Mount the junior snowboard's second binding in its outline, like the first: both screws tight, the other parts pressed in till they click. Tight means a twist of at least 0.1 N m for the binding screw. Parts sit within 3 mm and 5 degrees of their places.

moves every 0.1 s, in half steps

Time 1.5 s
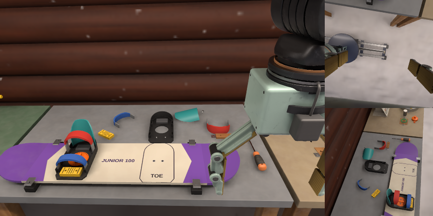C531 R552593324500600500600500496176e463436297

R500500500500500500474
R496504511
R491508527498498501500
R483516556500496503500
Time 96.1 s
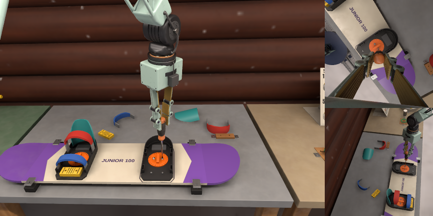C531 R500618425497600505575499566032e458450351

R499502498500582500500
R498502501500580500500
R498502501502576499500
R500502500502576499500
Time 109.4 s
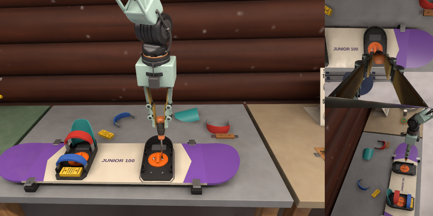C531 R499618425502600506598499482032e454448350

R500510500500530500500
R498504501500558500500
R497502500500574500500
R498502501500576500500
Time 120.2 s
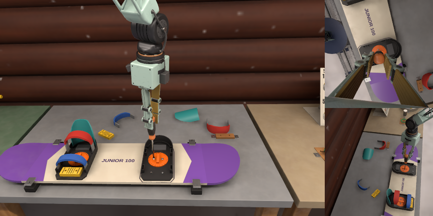C531 R490617426496600503548499588032e453448352

R499504498500562500500
R499502498500576500500
R499502498500578500500
R499502498500578500500
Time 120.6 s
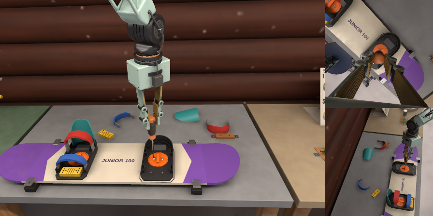C531 R490617425499600505586498551032e451448350

R499502498500578500500
R497502500500578500500
R497502500500576500500
R498502501501578502500
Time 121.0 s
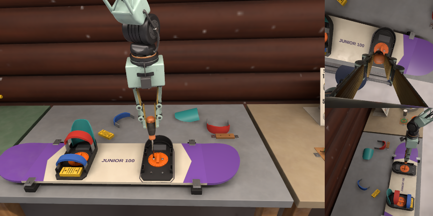C531 R489617425502600506600498498032e450447350

R500502500501578502500
R498502501501578502500
R497502502500578500500
R497502502500576500500
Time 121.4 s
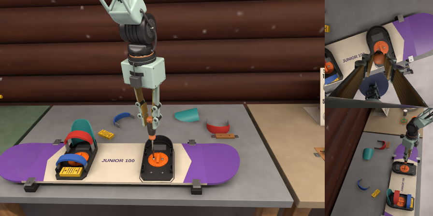C531 R489618426505600504583498445032e448447351

R498502501501576502500
R500502500501578502500
R498502501501578502500
R500502503500580503500
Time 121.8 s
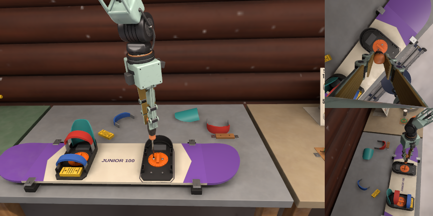C531 R489618426506600501542498409032e448447352

R498502501501580502500
R498502501501580502500
R497502502500582500500
R500502503501584502500
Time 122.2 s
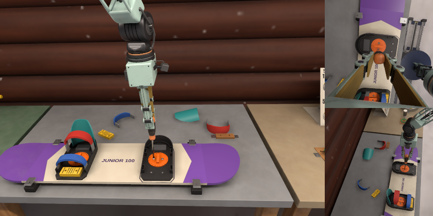C531 R489618426506600497484498401032e448448354

R500502503501584502500
R501502502501586502500
R500502503501588502500
R501502502501590502500
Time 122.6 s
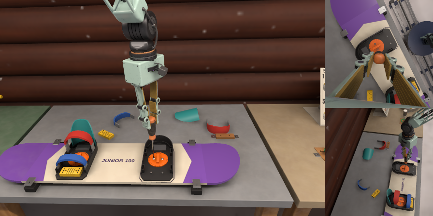C531 R489618427503600495429499429032e449450356

R501502502501590502500
R501502502500590500500
R500502500500590500500
R502502499501592502500
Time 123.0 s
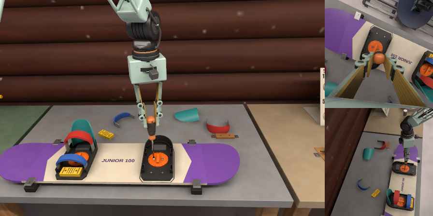C531 R489618427500600494401500487032e451451357

R503502500501594502500
R503498500501568502500
R500492500500530500500
R497488500500480500500
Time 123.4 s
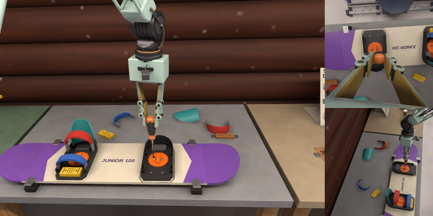C531 R490617427498600495403499524032e452451356

R497490500500438500500
R498496501500414500500
R498498501500408500500
R497498500500408500500
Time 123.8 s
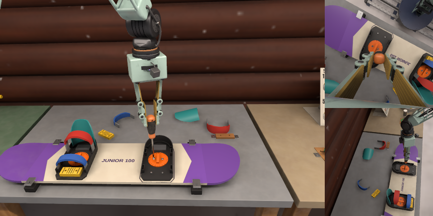C531 R489616427501600495406499465032e450450356

R499500498500410500500
R498500497500412500500
R498500497500410500500
R499500498500410500500
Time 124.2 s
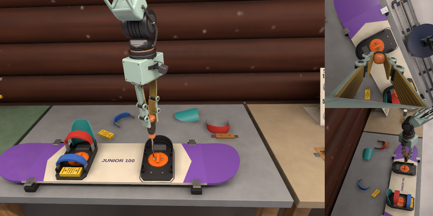C531 R489616426504600496447499415032e449449354

R499500498498412501500
R499498498498416501500
R499498498500416500500
R500498497500416500500
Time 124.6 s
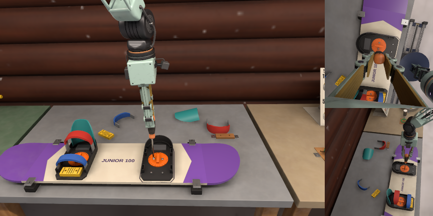C531 R489616426505600499505499400032e448448353

R500500497500418500500
R502500499500420500500
R500500497500420500500
R502500496500422500500
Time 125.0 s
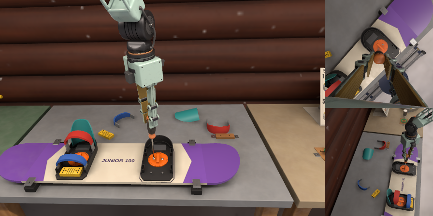C531 R489616426505600502559499420032e447447351

R503500498500424500500
R502500499500424500500
R502498499500422500500
R502498499500424500500
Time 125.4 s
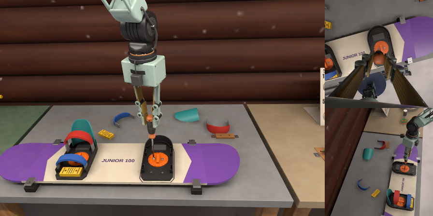C531 R489616425503600505593499463032e448446349

R503498500500424500500
R503500500500424500500
R503500500500424500500
R503500500500424500500
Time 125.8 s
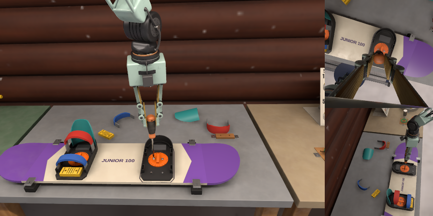C531 R490616425501600506599499517032e450446349

R503500500500424500500
R503500500500422500500
R501500502500420500500
R501500502500420500500
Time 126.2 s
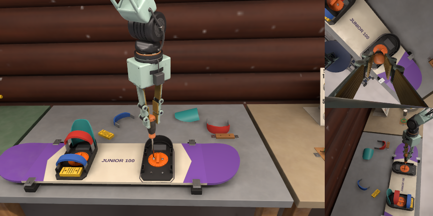C531 R490616426497600505574499567032e451447350

R501500502500418500500
R501500502500418500500
R501502502500416500500
R501502502500436500500
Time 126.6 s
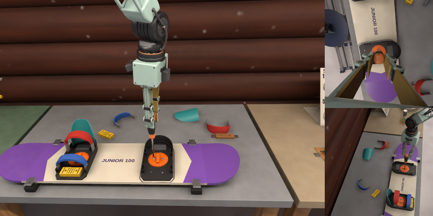C531 R490616426495600502525499597032e453448351

R501500502500468500500
hold
hold
R500502500
R499506498
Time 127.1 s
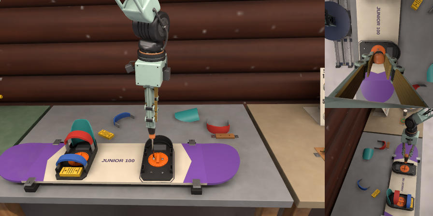C531 R491616426495600502518499598032e453449352

R499510498500506500500
R499508498500534500500
R499504498500564500500
R499502498500580500500
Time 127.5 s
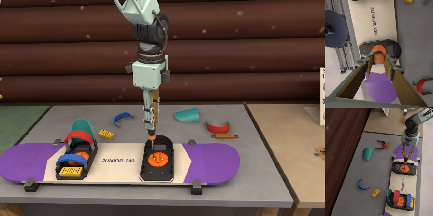C531 R490618426496600503540499592032e453449352

R499502498500584500500
R499502498500582500500
R499502498500580500500
R497502500500580500500
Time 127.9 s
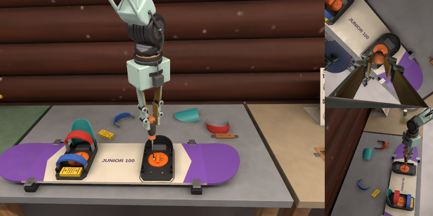C531 R490618425499600505584498554032e451448350

R497502500500578500500
R497502500500576500500
R499502498501576502500
R500502500501576502500
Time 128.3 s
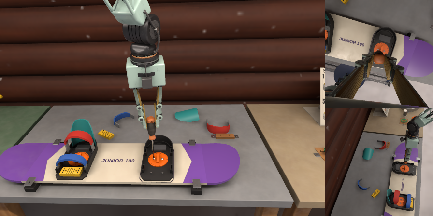C531 R490618425502600505600498501032e450447350

R498502501501576502500
R498502501500576500500
R497502502500576500500
R498502501501576502500
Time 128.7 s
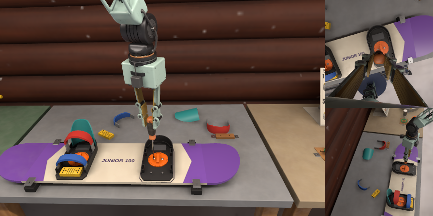C531 R489618425505600504586498449032e448447351

R498502501501576502500
R500502503501576502500
R498502501501578502500
R498502501501580502500
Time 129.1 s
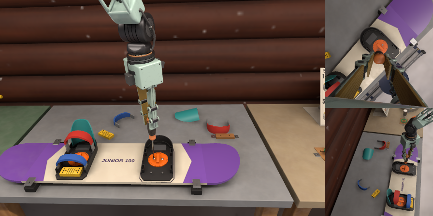C531 R489618426506600501546498411032e448448352

R498502501501582502500
R497502502500582500500
R498502501500584500500
R500502503501586502500
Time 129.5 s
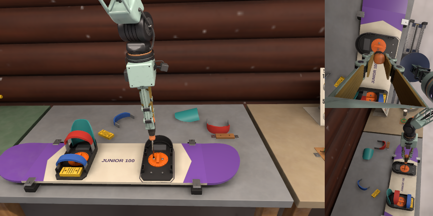C531 R489618426506600498489499401032e448449354

R501502502501588502500
R501502502501588502500
R501502502501588502500
R501502502500588500500
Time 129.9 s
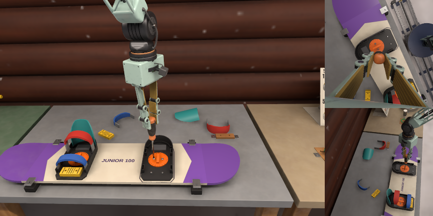C531 R489618427503600495433499426032e449450356

R500502503500590500500
R501502502500592500500
R503502500501594502500
R503502500503594500500
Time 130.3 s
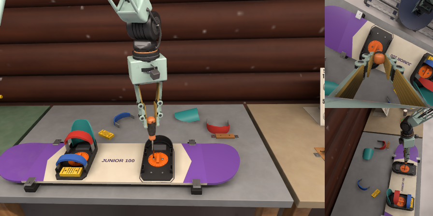C531 R490618427500600494402499482032e451451357

R502502499502590499500
R500496500500560500500
R501490502500522500500
R498488501501470502500
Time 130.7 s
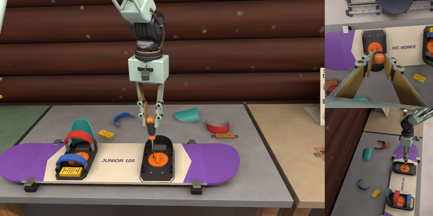C531 R490617427498600495403499525032e452451356

R498492501500430500500
R497498500500410500500
R497498500500408500500
R497498500500410500500
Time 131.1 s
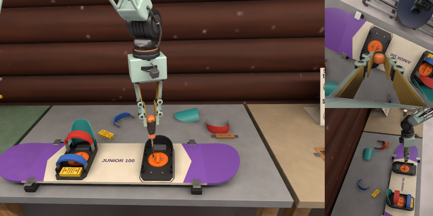C531 R489616427500600495405499470032e450450356

R499498498500410500500
R498500497500410500500
R498500497500412500500
R499500498500412500500
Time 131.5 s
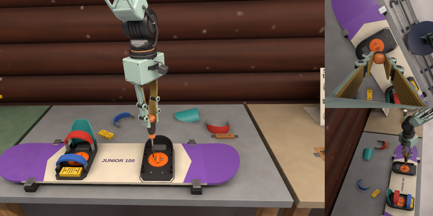C531 R489616426504600496442499418032e449449354

R499500498499412498500
R499500498500414500500
R499498498500416500500
R500498497500416500500
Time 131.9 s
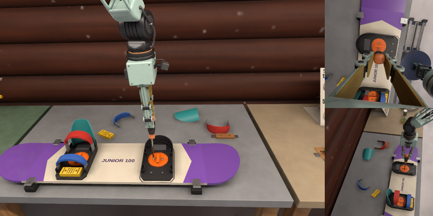C531 R489616426506600499501499400032e447448353

R500498497500418500500
R500500497500420500500
R503500498498420501500
R503500498498422501500
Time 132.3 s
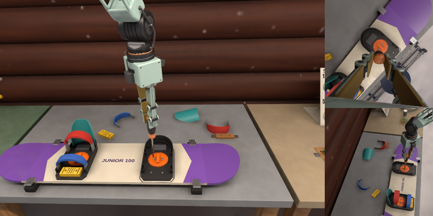C531 R489616426505600502556499417032e448447351

R502500499500424500500
R500500497500424500500
R502500499500424500500
R503500500500424500500
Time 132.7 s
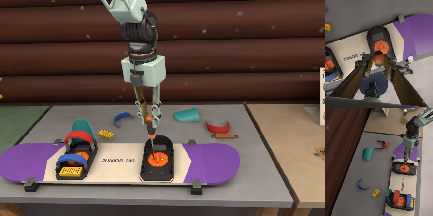C531 R489616425503600504591499458032e448446350

R503500500500424500500
R502498499500424500500
R503500500500424500500
R503500500500424500500
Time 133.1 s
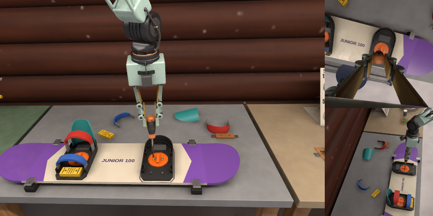C531 R490616425501600505599499512032e450447349

R503500500500422500500
R502498499500422500500
R501498502500420500500
R502500503500420500500
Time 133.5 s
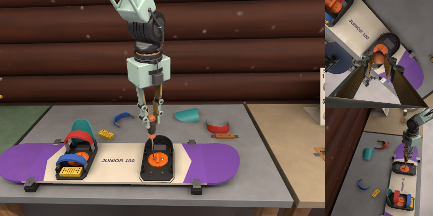C531 R490616425498600505577499563032e451447350

R502502503500418500500
R501502502500416500500
R501502502500418500500
R500500500500442500500
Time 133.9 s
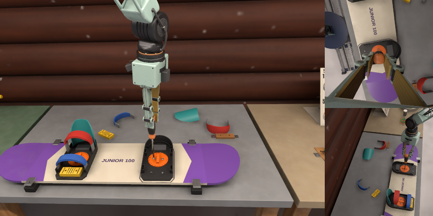C531 R490616426495600503529499596032e453449352

hold
hold
R501500502500500500500
R501500502500498500500
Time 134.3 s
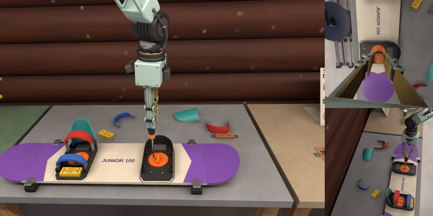C531 R490616426495600502518499598032e453449352

hold
hold
R497500500
R497502500
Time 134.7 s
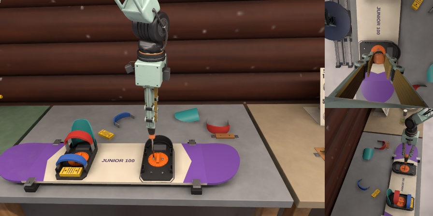C531 R490617426495600502518499598032e453449352

R500506500
R500510500501504502500
R499508498501534502500
R499502498500566500500
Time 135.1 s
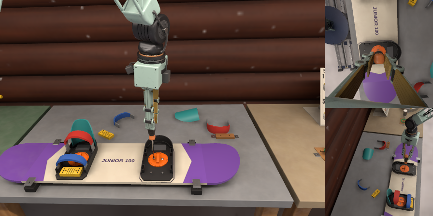C531 R490618426495600503533499594032e453449352

R498500497500582500500
R499500498500582500500
R499500498501580502500
R499500498500580503500
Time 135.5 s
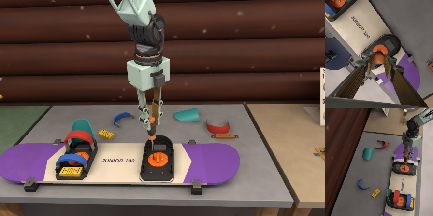C531 R490618425498600506580498560032e452448351

R499500498500580503500
R497502500500578500500
R497500500500576500500
R498500501500576503500
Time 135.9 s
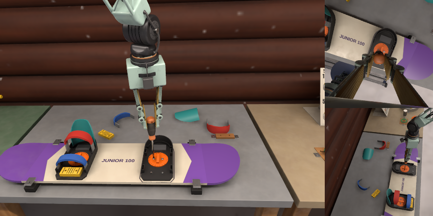C531 R489618425502600506600498509032e450447350

R500500500500576503500
R497500500501576502500
R496500501500576500500
R496500501500576503500
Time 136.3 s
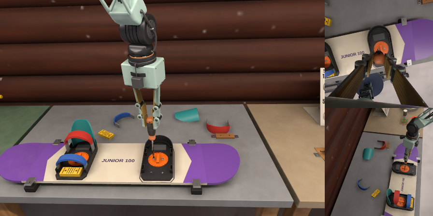C531 R489618425505600504589498455032e448447351

R498500501500574503500
R500500500501574504500
R498500501502578503500
R498502501501580502500
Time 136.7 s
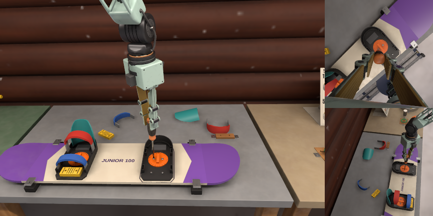C531 R489618426505600502553499415032e448447352

R497502502501580502500
R498502501501580502500
R498500501501582502500
R500500503501584502500
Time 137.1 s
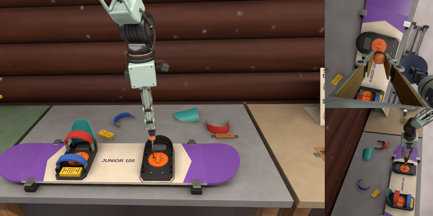C531 R489618426506600499497499400032e448448354

R500500503500584503500
R500502503501586502500
R498502501501588502500
R498500501500590500500
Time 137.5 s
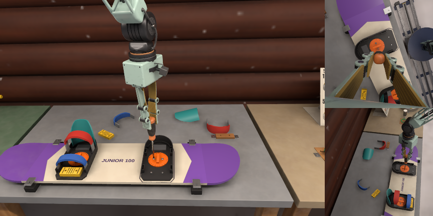C531 R489618426504600496439499421032e449449356

R501500502500590503500
R502500503500590503500
R503502500500590503500
R500502500498592501500
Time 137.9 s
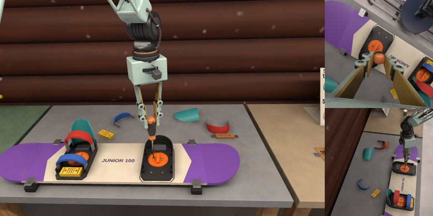C531 R489618427500600494404499474032e451451357

R502500499500594503500
R502500499500590503500
R502496499500560503500
R498490501500520503500
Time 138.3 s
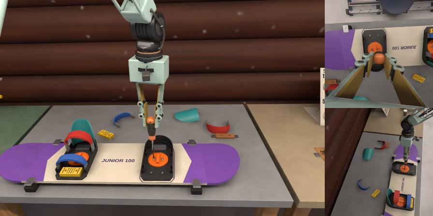C531 R490618427497600495403499525032e452451357

R497488500500470503500
R497490500501432502500
R497496500502412499500
R497498500500408497500
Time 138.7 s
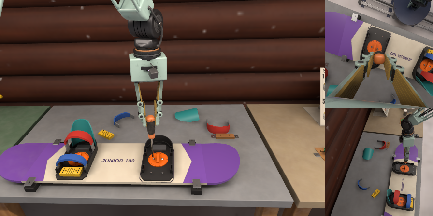C531 R489616427499600495403498478032e451450356

R497500500500408497500
R499500498499410498500
R499500498500410500500
R499500498500412500500
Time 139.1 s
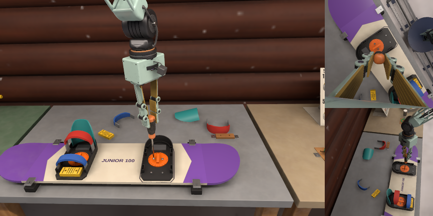C531 R489616427504600496436499423032e449449355

R499500498500412500500
R498498497500414500500
R500498497500414500500
R500500497498416501500
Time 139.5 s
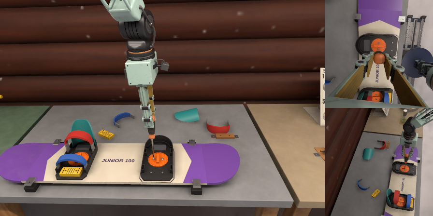C531 R489616426506600498486499401032e448448353

R500500497498416501500
R502498499500418500500
R500498497500420500500
R500500497500420500500
